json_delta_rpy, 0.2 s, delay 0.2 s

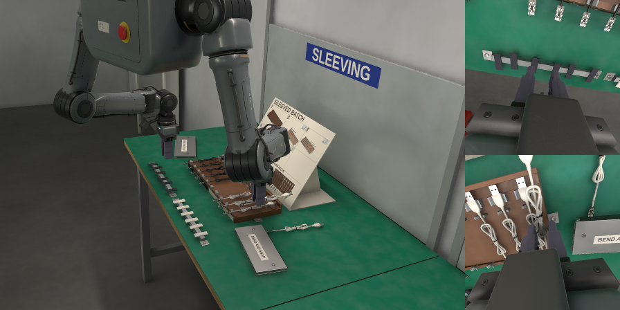R 311 -158 68, 5 -3 -100, -38 -93 1, 20. L 261 264 97, 0 0 -100, -34 -94 0, 26. Base. Camera -681 -1003 809, 65 64 -41, 71 -70 4

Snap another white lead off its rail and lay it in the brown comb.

{"right": {"position": {"x": 3.7, "y": 48.1, "z": 0.0}, "grip": 0.00}}
